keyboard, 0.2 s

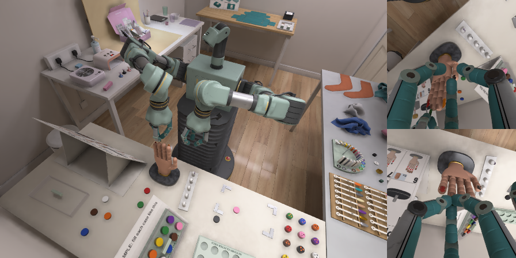R -100 575 488, -5 100 -6, 76 -1 -65, 0, tips 0 -7 146, 7 3 147, -8 5 147. L 29 602 493, -17 99 -4, 83 12 -54, 20, tips 0 18 147, 15 -9 147, -16 -9 147. Base. Camera 844, 4 73 68, 100 -6 0

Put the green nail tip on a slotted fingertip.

R> a2 x1
